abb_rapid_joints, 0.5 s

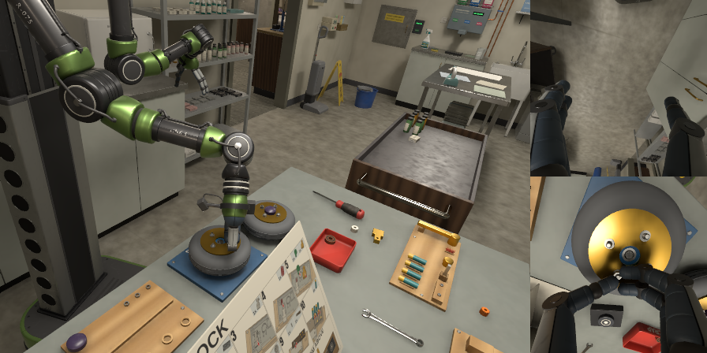R joints -7 24 59 -40 -78 -93, 620 -222 75, 0 1 -100, -30 95 1, 0, tips 0 -9 128, 12 10 131, -12 6 129. L joints 63 -8 118 -43 -111 -86, 166 550 194, 4 13 -99, -98 17 -1, 126, tips 0 75 145, 12 -74 147, -12 -74 147. Torso joints 845. Base. Camera 781 -837 648, -14 85 -50, 97 23 12
T_ROB_R: MoveAbsJ [-6.9,23.7,59.3,-39.5,-77.6,-93.3], vmax, fine, tool0;
T_ROB_R: g_MoveTo 0.0;
T_ROB_R: Set_thumb [0.0,-8.6,128.3];
T_ROB_R: Set_index [11.5,9.5,131.1];
T_ROB_R: Set_middle [-11.5,5.7,129.4];
T_ROB_L: MoveAbsJ [63.0,-7.6,118.3,-42.7,-110.5,-85.7], vmax, fine, tool0;
T_ROB_L: g_MoveTo 126.1;
T_ROB_L: Set_thumb [0.0,75.2,145.4];
T_ROB_L: Set_index [11.5,-74.1,146.5];
T_ROB_L: Set_middle [-11.5,-74.1,146.5];
Set_torso [844.8];
Set_base [0.0,0.0,0.0];

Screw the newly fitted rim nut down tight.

T_ROB_R: MoveAbsJ [-3.3,38.7,34.4,-21.3,-103.3,-31.9], vmax, fine, tool0;
T_ROB_R: Set_thumb [0.0,-5.6,127.3];
T_ROB_R: Set_index [11.5,3.5,128.1];
T_ROB_R: Set_middle [-11.5,5.4,129.3];
T_ROB_L: MoveAbsJ [63.0,-7.6,118.4,-42.8,-110.6,-85.7], vmax, fine, tool0;
Set_base [0.1,0.1,0.0];
